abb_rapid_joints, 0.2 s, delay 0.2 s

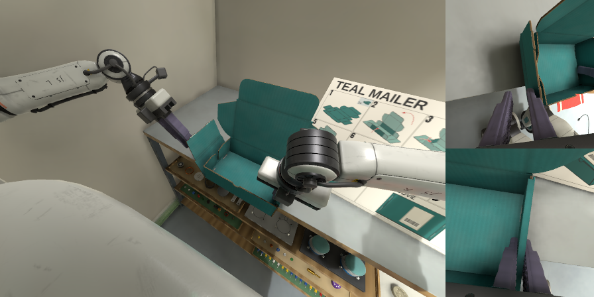R joints 94 15 -95 116 -105 89 107, 392 -10 823, 29 -3 -96, -9 -100 0, 9. L joints 90 89 -85 114 -61 72 21, 393 297 896, 15 -55 -82, -6 -83 55, 24. Torso joints 255. Base. Head 28 46. Camera 140 38 1226, 61 33 -72, 48 -88 0
T_ROB_R: MoveAbsJ [93.7,14.7,-95.2,115.7,-104.7,89.3,106.5], vmax, fine, tool0;
T_ROB_R: g_MoveTo 8.9;
T_ROB_L: MoveAbsJ [90.2,88.9,-84.9,114.2,-60.6,72.3,21.3], vmax, fine, tool0;
T_ROB_L: g_MoveTo 23.9;
Set_torso [255.3];
Set_base [0.0,0.0,0.0];
Set_head [28.5,45.9];

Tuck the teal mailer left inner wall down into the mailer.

T_ROB_R: MoveAbsJ [92.9,14.7,-96.0,115.7,-105.9,89.0,106.6], vmax, fine, tool0;
T_ROB_R: g_MoveTo 0.0;
T_ROB_L: MoveAbsJ [90.7,85.4,-88.0,121.6,-68.2,60.2,31.6], vmax, fine, tool0;
T_ROB_L: g_MoveTo 24.0;
Set_torso [259.4];
